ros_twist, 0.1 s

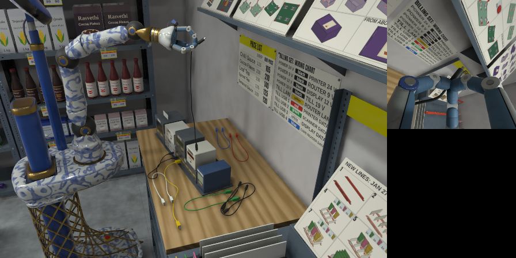R 511 -327 1534, 80 -58 -17, -44 -75 49, 0, tips 0 -9 134, 5 3 132, -8 6 134. Base. Camera -5 -1414 1790, 37 81 -46, 91 -42 -2

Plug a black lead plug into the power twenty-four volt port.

twist: {linear: {x: 0.000, y: 0.000, z: 0.000}, angular: {x: 0.00, y: 0.00, z: 0.00}}
gripper: {position: 0.000}
thumb: {thumb_x: 0.000, thumb_y: 0.000, thumb_z: 0.000}
index: {index_x: 0.000, index_y: 0.000, index_z: 0.000}
middle: {middle_x: 0.000, middle_y: 0.000, middle_z: 0.000}
cmd_vel: {linear: {x: -0.035, y: 0.217}, angular: {z: 0.01}}
